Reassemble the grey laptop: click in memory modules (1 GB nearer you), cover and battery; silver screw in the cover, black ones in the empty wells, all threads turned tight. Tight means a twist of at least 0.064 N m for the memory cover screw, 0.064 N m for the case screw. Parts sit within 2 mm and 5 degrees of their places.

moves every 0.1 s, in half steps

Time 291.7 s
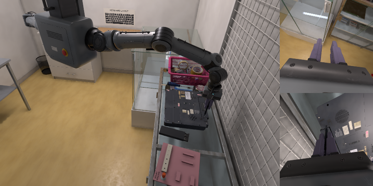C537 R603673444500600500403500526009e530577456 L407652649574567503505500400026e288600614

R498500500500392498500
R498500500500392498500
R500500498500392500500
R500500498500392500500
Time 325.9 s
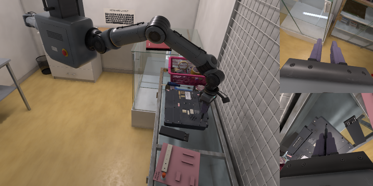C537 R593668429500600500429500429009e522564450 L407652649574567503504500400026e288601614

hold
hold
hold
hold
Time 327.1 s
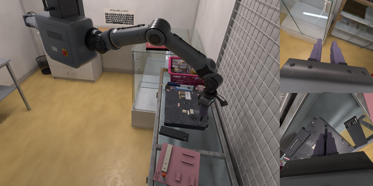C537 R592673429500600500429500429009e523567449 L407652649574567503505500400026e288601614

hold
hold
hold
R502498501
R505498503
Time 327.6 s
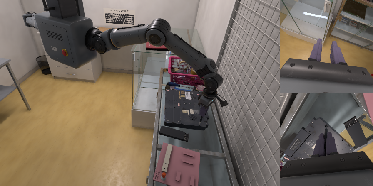C537 R592673429500600500429500429009e523567449 L407652649574567503505500400026e288601614

R505500503
R505500503
R503500503
R503500503500498498500
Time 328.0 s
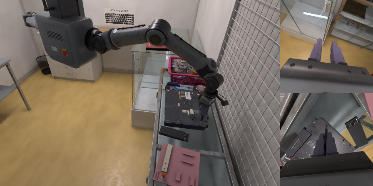C537 R593673429500600500429500429009e523567450 L407652649574567503505500400026e288601614

hold
R500500502500500500500
R500500500
hold
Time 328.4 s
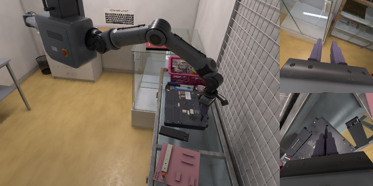C537 R594673430500600500430500429009e523567450 L407652649574567503505500400026e288601614

hold
hold
hold
hold
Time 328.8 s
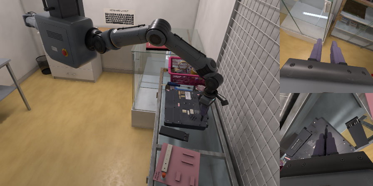C537 R594673430500600500430500429009e523567450 L407652649574567503505500400026e288601614

R500502500
hold
R500502500
hold
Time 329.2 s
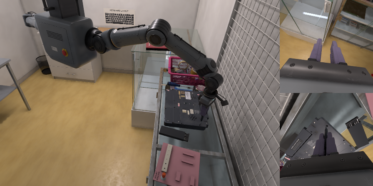C537 R593673430500600500430500429009e523567450 L407652649574567503505500400026e288601614

R498500499
R495500497
hold
hold
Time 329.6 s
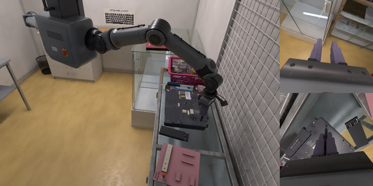C537 R593673429500600500430500429009e523567449 L407652649574567503504500400026e288601614

R497498497
R495496495
hold
hold
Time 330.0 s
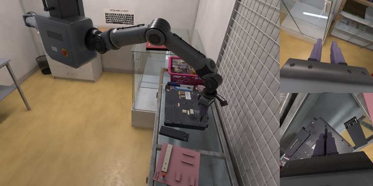C537 R592673429500600500430500429009e523566449 L407652649574567503504500400026e288601614

hold
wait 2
R502502501
R505502503
R503502503
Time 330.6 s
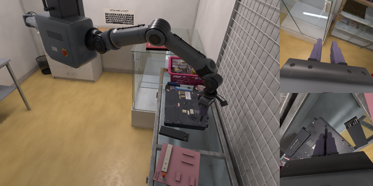C537 R593673429500600500430500429009e523567449 L407652649574567503505500400026e288601614

R500504502
R500506500
hold
hold
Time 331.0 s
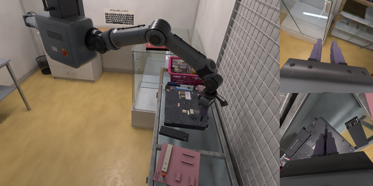C537 R593674429500600500430500429009e523567449 L407652649574567503504500400026e288601614

hold
R500504500500546500500
R500504500500592500500
R500504500500606500500
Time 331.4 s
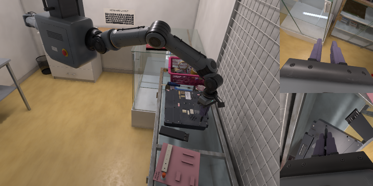C537 R593674429500600500410500457009e523569447 L407652649574567503504500400026e288601614

R500504500500608500500
R500504502500608500500
R500504502500608500500
R500504500500608500500
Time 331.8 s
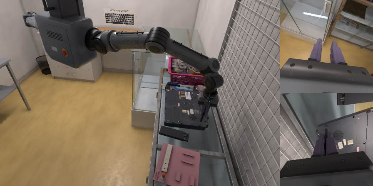C537 R593674429500600499407500537009e522575444 L407652649574567503504500400026e288601614

R500504500502608500500
R500504500502608500500
R500504500500608500500
R498504500500608500500
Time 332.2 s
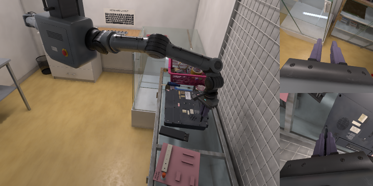C537 R593674429500600500464500593009e522581442 L407652649574567503504500400026e288601614

R498504500502608500500
R498504500502608500500
R500504500500600500500
R500504500500562500500
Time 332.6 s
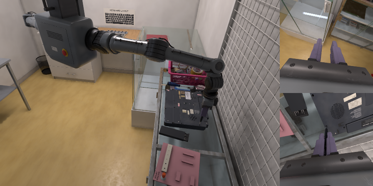C537 R593674429500600500534500594009e522585440 L407652649574567503504500400026e288601614

R500504500500522500500
hold
hold
R500500502500500500500
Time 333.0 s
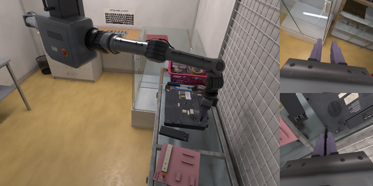C537 R593674429500600500550500586009e522585440 L407652649574567503505500400026e288601614

R500496500500494500500
R502496500500456500500
R502496500500414500500
R500498502500396500500
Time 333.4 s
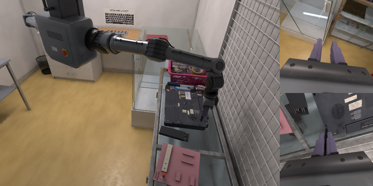C537 R594673429500600500528500596009e522584441 L407652649574567503505500400026e288601614

R500500502500394500500
R500500500500396500500e500472508
R500500500500396500500
R498500500500394500500
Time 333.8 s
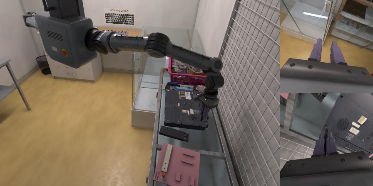C537 R593673429500600500441500581009e522578442 L407652649574567503505500400026e288601614

R499500502500394500500
R500500500500394500500
R500498500500396500500
R500498500500396500500
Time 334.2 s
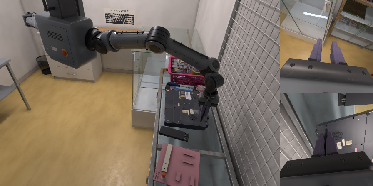C537 R593673429500600500401500512009e522573445 L407652649574567503505500400026e288601614

R500500500500394500500
R498500500500394500500
R498500499500396500500
R500500498500396500500
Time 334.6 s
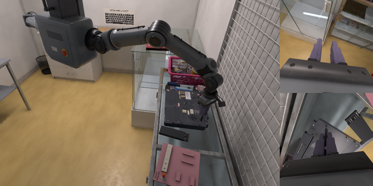C537 R593673429500600499423499436009e523568449 L407652649574567503505500400026e288601614

R500500500502396500500
R500498500502394500500
R500500498500394498500
R500500498500396498500
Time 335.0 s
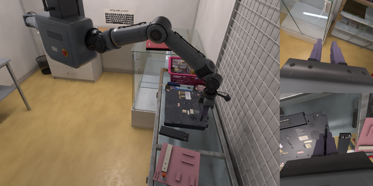C537 R593673429500600500494500400009e524565453 L407652649574567503505500400026e288601614

R501500498500396500500
R502500500500394500500
R502500500500394500500
R500498500500396500500
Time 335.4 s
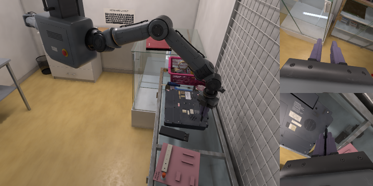C537 R593673429500600500569500427009e527564459 L407652649574567503505500400026e288601614

R500500498500396500500
R502500500500396500500
R502500500500402500500
R500504500500440500500
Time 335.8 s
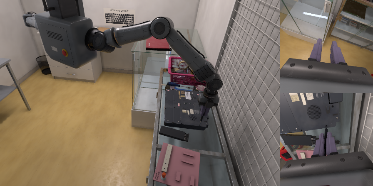C537 R593673429500600500600500498009e529566464 L407652649574567503505500400026e288601614

R498508500500488500500
R498506500500544500500
R498504500502588500500
R498504500502606500500
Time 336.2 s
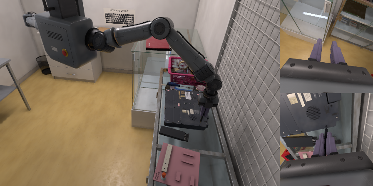C537 R593674429500600500596500473009e528565462 L407652649574567503504500400026e288601614

R499504502500610500500
R499504502500612500500
R499504502502612500500
R499504502502610500500
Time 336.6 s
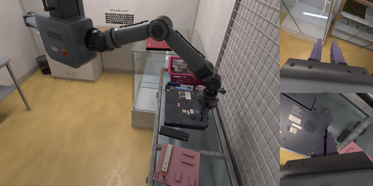C537 R593674429500600500544500410009e526564457 L407652649574567503504500400026e288601614

R499504502500610500500
R499504502500612500500
R499504502502612500500
R499504502502612500500
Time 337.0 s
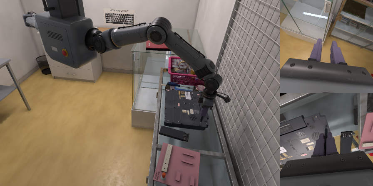C537 R593674429500600500463500407009e524566451 L407652649574567503504500400026e288601614

R500504502500610500500
R500504502500610500500
R500504502502610500500
R500504502502612500500
